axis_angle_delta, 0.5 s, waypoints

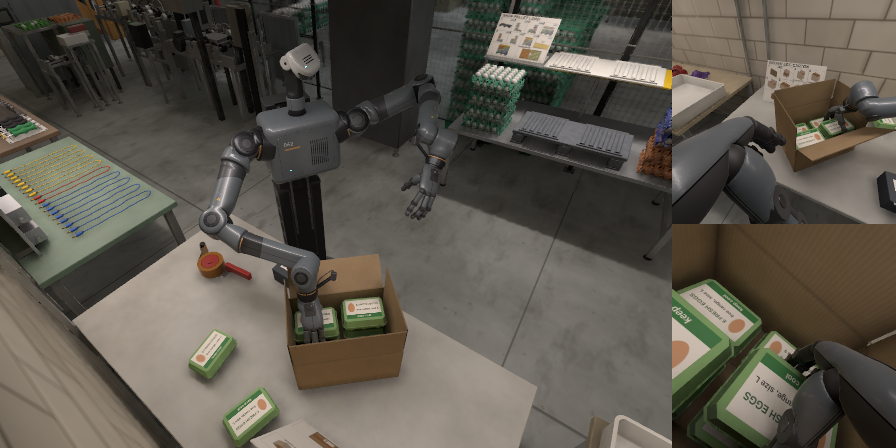R 622 -173 122, -24 6 -97, 94 -25 -24, 96, tips 17 -20 119, 29 109 122, 6 109 123, -18 109 120. L 478 228 410, -28 -47 -84, -94 32 13, 96, tips 17 13 122, 29 -105 124, 6 -107 125, -18 -107 121. Base. Camera 1227 -320 1154, -68 26 -68, 39 92 -4

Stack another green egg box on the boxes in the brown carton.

right position: 0.2 -0.4 1.3; rotation: 0.31 0.95 0.00 4.7; thumb: 0.0 0.4 0.1; index: 0.0 0.1 -0.1; middle: 0.0 0.1 -0.1; ring: 0.0 0.1 -0.1
left position: 0.0 0.0 0.0; thumb: 0.0 0.0 0.1; index: 0.1 -0.2 0.0; middle: 0.0 0.0 0.0; ring: 0.0 0.0 0.0
base: 0.0 0.0 0.0
